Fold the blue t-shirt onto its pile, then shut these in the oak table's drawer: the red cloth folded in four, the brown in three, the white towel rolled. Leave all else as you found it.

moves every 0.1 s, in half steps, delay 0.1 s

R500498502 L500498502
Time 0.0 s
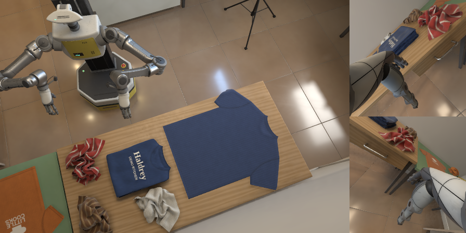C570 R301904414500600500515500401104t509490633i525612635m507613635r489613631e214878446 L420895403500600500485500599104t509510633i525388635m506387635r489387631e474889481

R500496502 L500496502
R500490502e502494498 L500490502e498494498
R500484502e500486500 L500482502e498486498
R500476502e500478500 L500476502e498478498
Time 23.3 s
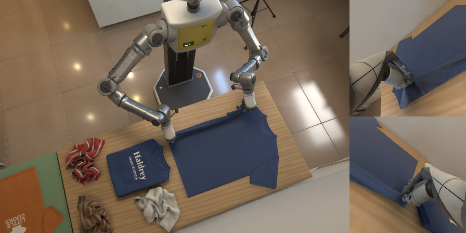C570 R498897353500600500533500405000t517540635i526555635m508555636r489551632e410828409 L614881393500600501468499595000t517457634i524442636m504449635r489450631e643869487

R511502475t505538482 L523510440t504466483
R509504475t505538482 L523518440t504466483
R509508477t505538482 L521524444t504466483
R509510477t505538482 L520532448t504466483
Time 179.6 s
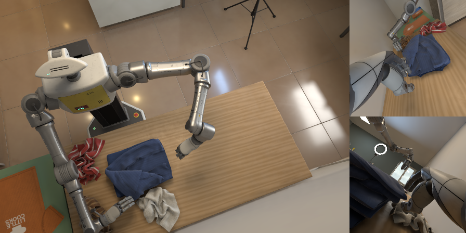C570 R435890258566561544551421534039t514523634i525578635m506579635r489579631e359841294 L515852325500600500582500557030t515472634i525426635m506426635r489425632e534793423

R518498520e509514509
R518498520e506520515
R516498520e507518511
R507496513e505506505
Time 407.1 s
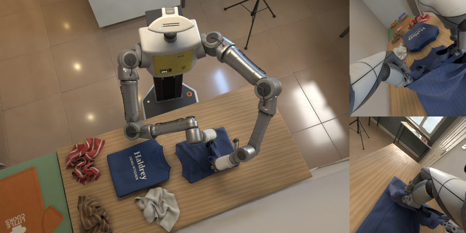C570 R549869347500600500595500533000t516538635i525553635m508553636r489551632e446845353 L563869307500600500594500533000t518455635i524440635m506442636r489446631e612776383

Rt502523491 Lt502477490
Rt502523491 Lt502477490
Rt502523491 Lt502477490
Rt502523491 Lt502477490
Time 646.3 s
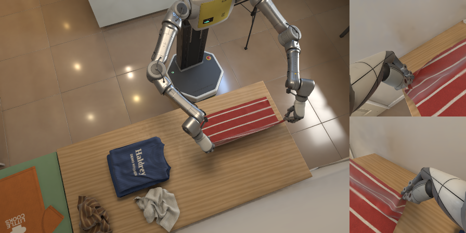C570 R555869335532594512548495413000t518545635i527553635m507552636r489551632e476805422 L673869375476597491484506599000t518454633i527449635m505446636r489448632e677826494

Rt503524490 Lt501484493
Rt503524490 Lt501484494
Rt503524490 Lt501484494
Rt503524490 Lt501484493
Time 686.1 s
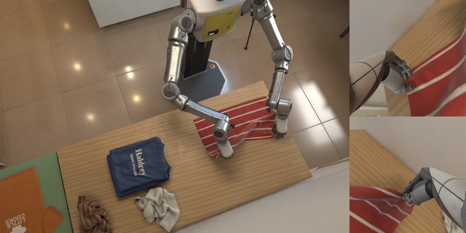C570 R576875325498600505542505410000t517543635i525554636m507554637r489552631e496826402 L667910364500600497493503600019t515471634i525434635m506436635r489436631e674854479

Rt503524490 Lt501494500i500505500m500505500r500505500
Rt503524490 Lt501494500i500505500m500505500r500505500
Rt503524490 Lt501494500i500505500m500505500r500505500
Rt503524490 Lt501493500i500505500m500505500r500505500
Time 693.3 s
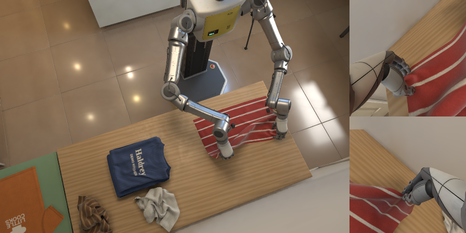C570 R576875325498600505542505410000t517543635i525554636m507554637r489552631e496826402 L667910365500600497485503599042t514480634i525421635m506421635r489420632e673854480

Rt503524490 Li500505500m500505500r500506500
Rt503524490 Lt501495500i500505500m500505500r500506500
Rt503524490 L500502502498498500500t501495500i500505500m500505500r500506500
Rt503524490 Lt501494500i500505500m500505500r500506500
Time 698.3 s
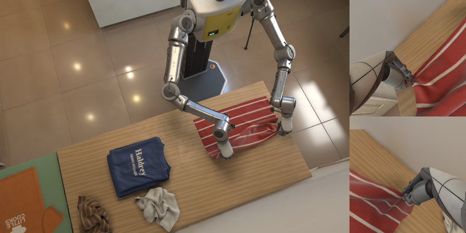C570 R576875325498600505542505410000t517543635i525554636m507554637r489552631e496826402 L672900365500600499481501598000t517460635i525446636m507443636r489449631e677851479

Rt503524490 L522444501506496501500t503476491
Rt503524490 L522442501504498500500t503476491i496513495
Rt503524490 L522444503504498500500t503476491
Rt503524490 L524442503506496501500t503476491
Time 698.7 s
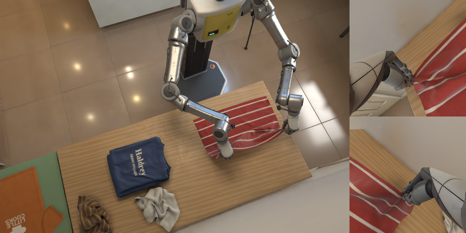C570 R576875325498600505542505410000t517543635i525554636m507554637r489552631e496826402 L677888365500600503479497598000t517460635i526446636m507442637r489449631e680844477

Rt503524490 L516456502t503475490m499509495
Rt503524490 L506478501t503475490e503480488
Rt503524490 Lt503475490
Rt503524490 L502498502t503475491
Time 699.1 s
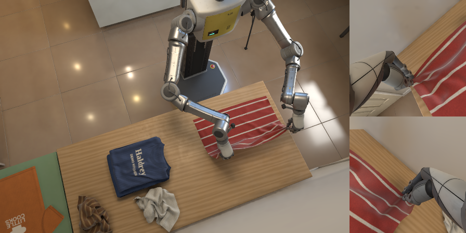C570 R576875325498600505542505410000t517543635i525554636m507554637r489552631e496826402 L680881365499600505477495597000t517460635i526447635m508442636r489449631e683839475

Rt503524490 Lt503475491
Rt503524490 Lt503475491
Rt503524490 Lt503475490i496513494
Rt503524490 Lt503475490
Rt503524490 Lt503475490m498510495
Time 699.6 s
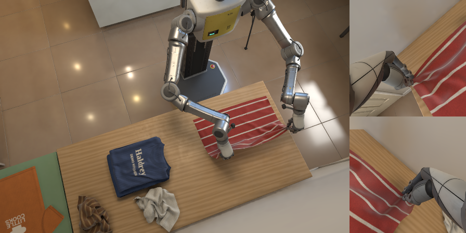C570 R576875325498600505542505410000t517543635i525554636m507554637r489552631e496826402 L680881365499600505477495597000t517459635i526447635m508442636r489449631e683838475

Rt503524490 Lt503476490
Rt503524490 Lt503476490
Rt503524490 Lt503476490
Rt503524490 Lt503476491
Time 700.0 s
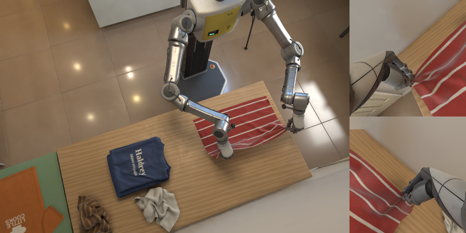C570 R576875325498600505542505410000t517543635i525554636m507554637r489552631e496826402 L680881364499600505477495597000t517459635i528447635m507442637r489449631e683838475

Rt503524490 Lt503476491
Rt503524490 Lt503476491
Rt503524490 Lt503477491
Rt503524490 Lt503477491
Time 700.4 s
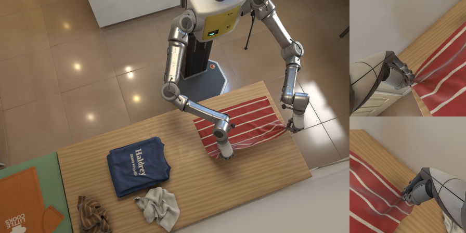C570 R576875325498600505542505410000t517543635i525554636m507554637r489552631e496826402 L680881364499600505477495597000t517458635i528447635m506443636r489449631e683839475

Rt503524490 Lt503477490
Rt503524490 Lt503477491
Rt503524490 Lt503477491
Rt503524490 Lt503477491
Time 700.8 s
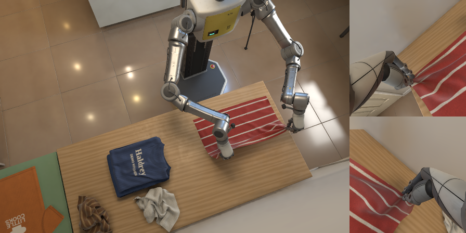C570 R576875325498600505542505410000t517543635i525554636m507554637r489552631e496826402 L680881365499600505477495597000t517458635i528447635m506443636r489449631e683839475

Rt503524490 Lt503477491
Rt503524490 Lt503477491
Rt503524490 Lt503477491
R502508496t503524490 L500504498t503477491
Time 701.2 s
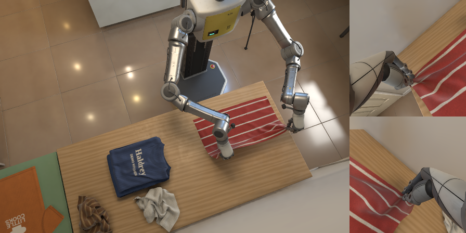C570 R576875325498600505542505410000t517543635i525554636m507554637r489552631e496826402 L680881365499600505477495597000t517458635i528447635m506443636r489449631e683839475

R506528481504500502500t503524490 L506520487t503477491
R512544469505500505500t503524490 L509534477t503477491
R514548463506500503500t503524490 L509538475t503477491
R512548465506500503500t503524490 L509538477t503477491
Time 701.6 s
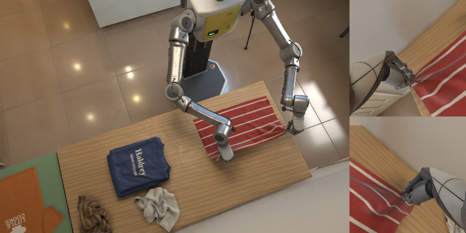C570 R577881321496600508543509410000t517543635i525554636m507554637r489552631e502827401 L681885361499600505477495597000t517458635i528447635m506443636r489449631e680839472

R510544467506500503500t503524490 L509536477t503477491
R509538475504500502500t502521491i497488495m499492495r500501500 L506528483t503477491
R505524489t500508496i499500499m499502498r500509501 Lt503477491
R500514500t498492499i500513500m500512500r500517500 L500500502t503477491
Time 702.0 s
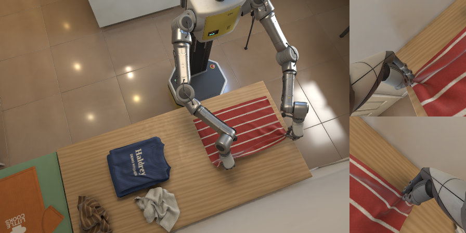C570 R580892313495599514543515411000t517543635i525554636m507555637r489552631e518828401 L683894356499600506477494597000t517458635i528447635m506443636r489449631e673838467

R497510506t498485500i500518501m500515500r500520500 Lt503477491
R498510504t497482500i499518499m500513499 Lt503477491
R498512504t498489500i499510499m500510499r500508500 Lt503477491
R496508502498500500500t500503500i499497499m500499499r500496500 Lt503477491
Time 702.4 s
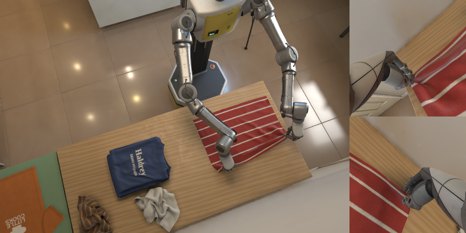C570 R580895313494599513542514411023t515531634i525571636m507569636r489572632e521829401 L683894356499600505477495597000t517458635i528447635m506443636r489449631e673838467

R492500499496500500500t500503500i500497500m500500501r500498500 Lt503477491
R488492497494500497500t500499500i500501500m500502500r500502500 Lt503477491
R486490496492500497500t499493500i500508500m500508500r500508500 Lt503477491
R482484500492500497500t498490500i500510500m500510500r500510500e478496497 Lt503477491
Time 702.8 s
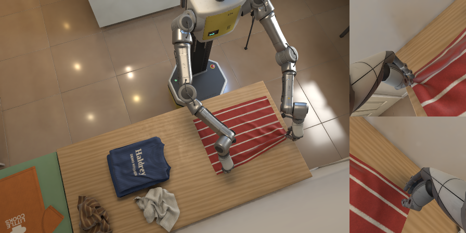C570 R579896312495599510543512410024t515530634i525571635m507571636r489571632e519830402 L683894356499600505477495597000t517458635i528447635m506443636r489449631e673838467

R477472509493498495500t498490500i500510500m500510500r500510500 Lt503477491
R470462517491496495500 Lt503477491
R467458520491496495500 Lt503477491
R476466517493496495500t500499500 Lt503477491
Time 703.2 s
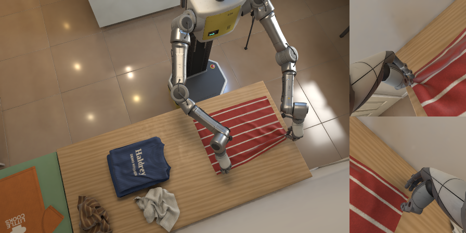C570 R574891312498600504544504410047t513519634i525583635m507583635r489583632e506830401 L683894356499600505477495597000t517458635i528447635m506443636r489449631e673838467

R489482511 Lt503477491
Lt503477491
Lt503477491
Lt503477491
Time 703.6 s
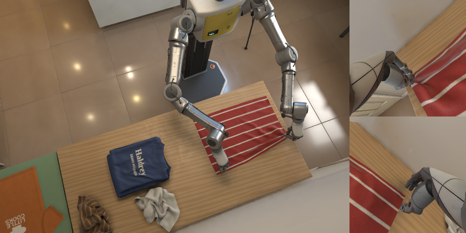C570 R571887314500600500546500411050t513518634i525584635m507584635r489584632e499829402 L683894356499600505477495597000t517458635i528447635m506443636r489449631e673838467

Lt503477491
R500508500498502500500 Lt503477491
R503534492498504498500 Lt503477491
R506556487498506498500 Lt503477491
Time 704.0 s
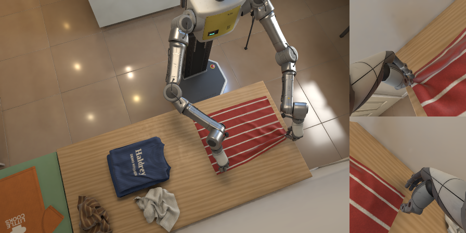C570 R571887314500600500545500411050t513518634i525584635m507584635r489584632e499830402 L683894356499600505477495597000t517458635i528447635m506443636r489449631e673838467

R506560485496508500500 Lt503477491
R506560485496508500500 Lt503477491
R504560486496508500500 Lt503477491
R503552490496506500500 Lt503477491
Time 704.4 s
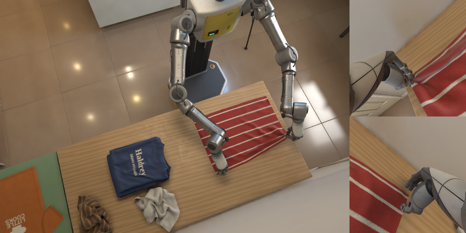C570 R572901309501600499540498409050t513518634i525584635m507584635r489584632e508836404 L683894355499600505477495597000t517458635i528447635m506443636r489449631e673838467

R502534498496504500500 Lt503477491
R500518502 Lt503477491
R498512504 Lt503477491
R498510504 Lt503477491
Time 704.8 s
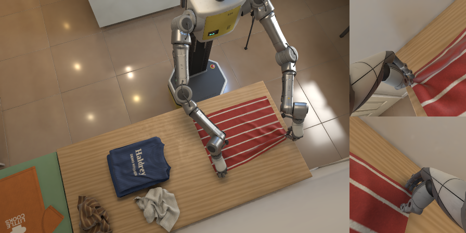C570 R573909308502600497538497407050t513518634i525584635m507584635r489584632e515840406 L683894356499600505477495597000t517458635i528447635m506443636r489449631e673838467

Lt503477491
Lt503477491
Rt500502500i500499500m500499500r500498500 Lt503477491
Rt501505500i500496500m500495500r500495500 Lt503477491
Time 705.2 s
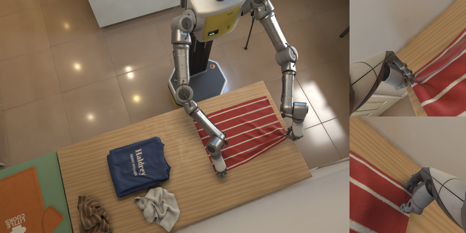C570 R572911307501600497538497407050t513518634i525584635m507584635r489584632e516840406 L683894356499600505477495597000t517458635i528447635m506443636r489449631e673838467

Rr500495500 Lt503477491
Rt501505500i500496500m500495500r500494500 Lt503477491
Rt501504500i500496500m500495500r500494500 Lt503477491
Rt501504500i500496500m500495500r500494500 Lt503477491
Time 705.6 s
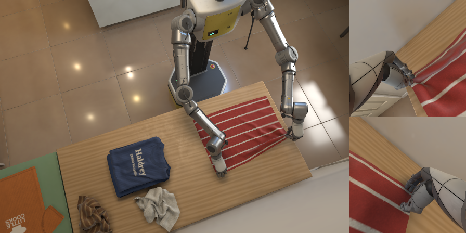C570 R573911307501600497538497407041t514521634i525579635m507578635r489578632e516840406 L683894356499600505477495597000t517458635i528447635m506443636r489449631e673838467

Rt501504500i500496500m500495500r500494500 Lt503477491
Rt501505500i500496500m500495500r500494500 Lt503477491
Ri500496500m500495500r500494500 Lt503477491
Rt501505500i500496500m500495500r500494500 Lt503477491
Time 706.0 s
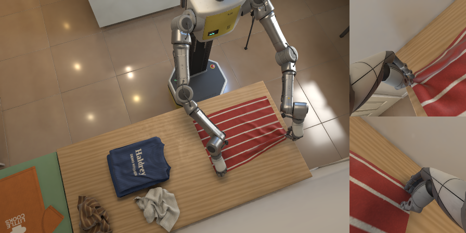C570 R573911307501600497538497407032t514524634i525574635m507572635r489570632e516840406 L683894356499600505477495597000t517458635i528447635m506443636r489449631e673838467

Rt501505500i500496500m500495500r500494500 Lt503477491
Rt501505500i500496500m500495500r500494500 Lt503477491
Rt501506500i500496500m500495500r500494500 Lt503477491
Rt501506500i500496500m500495500r500494499 Lt503477491
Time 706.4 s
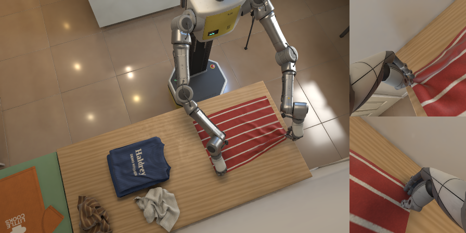C570 R573911307501600497538497407021t515529634i525569635m507565635r489562632e516840406 L683894356499600505477495597000t517458635i528447635m506443636r489449631e673838467

Rt501506500i500496500m500495500r500494499 Lt503477491
Rt501506500i500496500m500495500r500494500 Lt503477491
Rt501506500i500495500m500495500 Lt503477491
Rt501506500i500495500m500494500r500495500 Lt503477491
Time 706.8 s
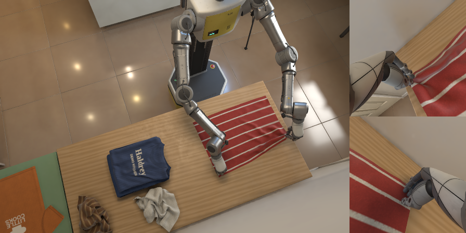C570 R573911307501600497538497407011t516535635i525564635m507559636r489556632e516840406 L683894356499600505477495597000t517458635i528447635m506443636r489449631e673838467

Rt501506500i500495500m500494500 Lt503477491
Rt501506500i500495500m500494500 Lt503477491
Rt501506500i500495500 Lt503477491
Rt501507500i500495500 Lt503477491
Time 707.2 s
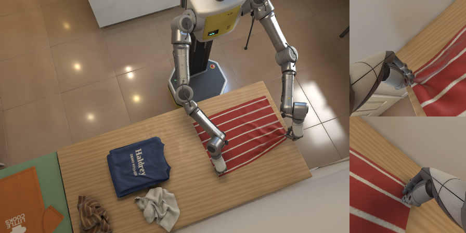C570 R573911307501600497538496407000t517540635i525558636m507553636r489552631e516840406 L683894356499600505477495597000t517458635i528447635m506443636r489449631e673838467

Rt501507499i500495499 Lt503477491
Rt501508499i500495499 Lt503477491
Rt501511496i499495498m499496498 Lt503477491
Rt502519493i498492497m499494497 Lt503477491
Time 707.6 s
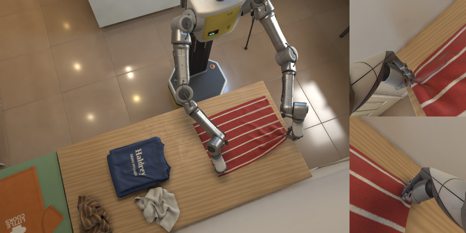C570 R573910307501600497538496407000t517544636i525555636m507552636r489552631e516840406 L683894356499600505477495597000t517458635i528447635m506443636r489449631e673838467

Rt503525490i497488495m499492496 Lt503477491
Rt503524490 Lt503477491
Rt502522491 Lt503477491
Rt502521491 Lt503477491
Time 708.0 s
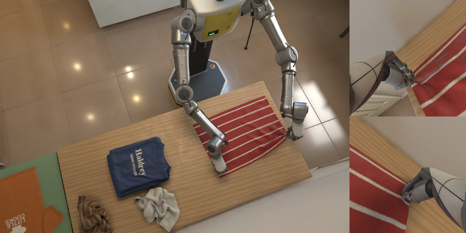C570 R573911307501600497538496407000t518548634i527555636m506549635r489552631e516840406 L683894356499600505477495597000t517458635i528447635m506443636r489449631e673838467

Rt502521491 Lt503477491
Rt502521491 Lt503477491
Rt502521491 Lt503477491
Rt502521491 Lt503477491
Rt502521491 Lt503477491
Rt502521491 Lt503477491
Rt502521491 Lt503477491
Rt502521491 Lt503477491
Rt502521491 Lt503477491
Rt502521491 Lt503477491
Rt502521491 Lt503477491
Rt502521491 Lt503477491
Rt502521491 Lt503477491
Rt502521491 Lt503477491
Rt502521491 Lt503477491
Rt502521491 Lt503477491
Rt502521491 Lt503477491
Rt502521491 Lt503477491
Rt502521491 Lt503477491
Rt502521491 Lt503477491
Rt502521491 Lt503477491
Rt502520491m500496497 Lt503477491
R500494502502498500500t500510495i498496498m500504500r500507501 Lt503477491
R502490500504498502500t497487500i499512500m501521502r500518502 Lt503477491
R504486500504498502500t495472500i499525500m500533502r500529501 Lt503477491
R504484500504498500500t496473501m501526501r500522500 Lt503477491
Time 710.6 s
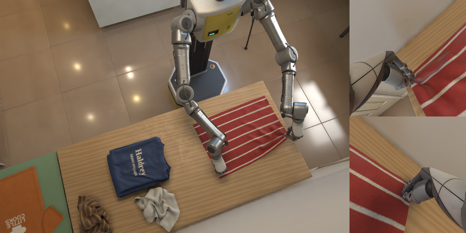C570 R573910307500600499539499408000t518545633i526560636m507560636r489563633e518838405 L683894356499600505477495597000t517458635i528447635m506443636r489449631e673838467

Rt496478500i499518500m499513499r500512498 Lt503477491
R500494502i499508499m500507499r500508499 Lt503477491
R500496502500500502500t499495500 Lt503477491
R502496502m500504500 Lt503477491
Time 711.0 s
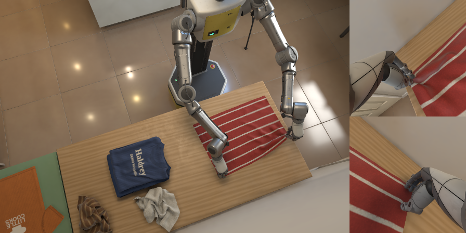C570 R573909306501600500539500408047t513519634i525583636m507581635r489581631e520837405 L683894356499600505477495597000t517458635i528447635m506443636r489449631e673838467

Ri500501500 Lt503477491
R502496504 Lt503477491
R500496502 Lt503477491
R500496502 Lt503477491
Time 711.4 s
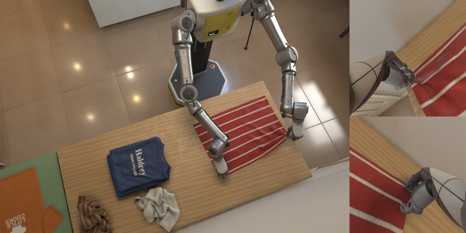C570 R574909306500600500539500408051t513517634i525584635m507585635r489585632e522837405 L683894356499600505477495597000t517458635i528447635m506443636r489449631e673838467

R500496504 Lt503477491
R502496504 Lt503477491
R502496504 Lt503477491
R502496504 Lt503477491
